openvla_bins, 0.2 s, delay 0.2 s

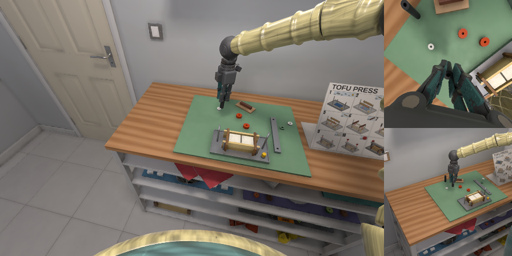R 154 -155 852, 0 71 71, 29 67 -68, 15. Base. Camera 640, 0 -72 -70

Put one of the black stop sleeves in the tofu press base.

121 145 94 128 128 128 0 128 128 128
